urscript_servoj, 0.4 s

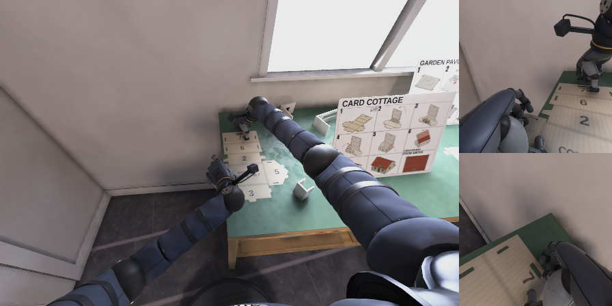R joints 61 14 -50 40 47 -57 2, 732 -179 1, -11 -3 -99, 96 27 -12, 29, tips 16 17 107, 16 80 108, 6 43 74, -10 40 66, -22 39 60. L joints 26 1 -63 89 -37 -77 109, 552 -76 11, 54 -31 -78, -77 -57 -30, 27, tips 17 -18 107, 16 -76 108, 6 -43 74, -10 -40 66, -22 -39 59. Torso joints 681. Base. Head -10 49. Camera 126 -13 590, 65 -12 -75, -18 -98 0
servoj([1.0635, 0.2475, -0.8642, 0.7049, 0.8229, -0.9944, 0.0303]) # right
rq_move(177) # right
set_thumb([0.016, 0.017, 0.107]) # right
set_index([0.016, 0.080, 0.108]) # right
set_middle([0.006, 0.043, 0.074]) # right
set_ring([-0.010, 0.040, 0.066]) # right
set_little([-0.022, 0.039, 0.060]) # right
servoj([0.4468, 0.0130, -1.0927, 1.5525, -0.6417, -1.3423, 1.9108]) # left
rq_move(183) # left
set_thumb([0.017, -0.018, 0.107]) # left
set_index([0.016, -0.076, 0.108]) # left
set_middle([0.006, -0.043, 0.074]) # left
set_ring([-0.010, -0.040, 0.066]) # left
set_little([-0.022, -0.039, 0.059]) # left
set_torso([0.681])
set_base([0.000, 0.000, 0.0000])
set_head([-0.1773, 0.8499])

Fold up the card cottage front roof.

servoj([1.2018, 0.1367, -0.8645, 0.4473, 0.8642, -1.1210, -0.0696]) # right
rq_move(187) # right
set_thumb([0.016, 0.018, 0.107]) # right
set_index([0.016, 0.073, 0.108]) # right
set_ring([-0.010, 0.041, 0.066]) # right
set_little([-0.021, 0.039, 0.059]) # right
servoj([0.4455, 0.0081, -1.1011, 1.5324, -0.6605, -1.3402, 1.9251]) # left
rq_move(179) # left
set_thumb([0.015, -0.017, 0.107]) # left
set_index([0.016, -0.076, 0.107]) # left
set_ring([-0.010, -0.040, 0.067]) # left
set_little([-0.022, -0.039, 0.060]) # left
set_base([0.000, 0.000, 0.0001])
